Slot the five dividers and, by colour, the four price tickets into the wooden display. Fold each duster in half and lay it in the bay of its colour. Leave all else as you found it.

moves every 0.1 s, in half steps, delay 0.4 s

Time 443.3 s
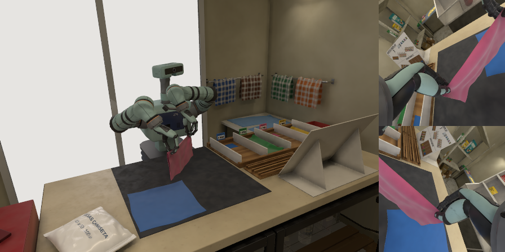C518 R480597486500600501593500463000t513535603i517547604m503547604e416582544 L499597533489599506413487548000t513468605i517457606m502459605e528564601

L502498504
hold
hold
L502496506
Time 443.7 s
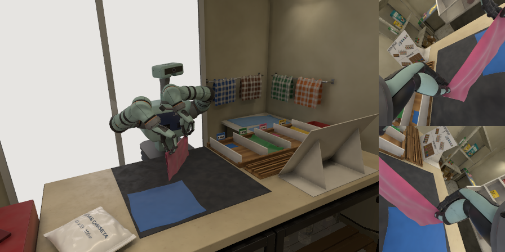C518 R479597486501600500594500467000t513535603i517547604m503547604e416583544 L496597533488599506412487546000t513468605i517457606m502459605e524564601

R500496506
hold
hold
hold
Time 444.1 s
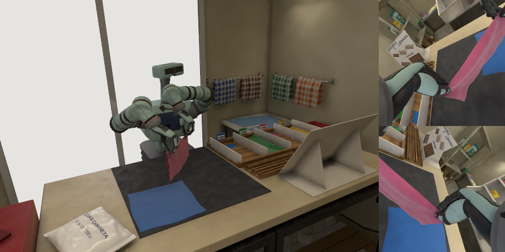C518 R479597486501600500594500467000t513535603i517547604m503547604e416583544 L496597533488599506412487546000t513468605i517457606m503459605e524564601

hold
hold
hold
hold
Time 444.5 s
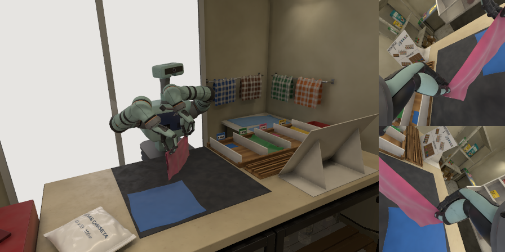C518 R479597486500600500594500467000t513535603i517547604m503547604e415583544 L496597533488599506412487546000t513468605i517457606m503459605e524563601

hold
hold
hold
hold
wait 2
